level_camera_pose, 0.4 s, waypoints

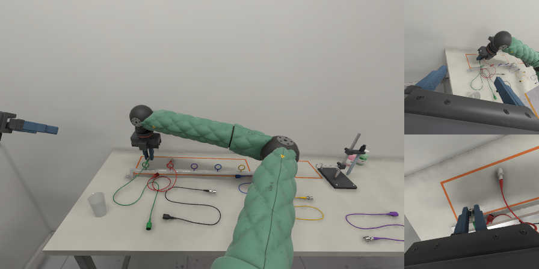R -208 491 650, 1 99 13, 100 0 -7, 13. L -443 265 454, 48 56 68, 88 -25 -41, 110. Camera 554, 3 49 87, 100 -5 0
R448623413501599513600500493013 L389566364548556568588475459110

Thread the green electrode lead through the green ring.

R448630425500598520600499503000
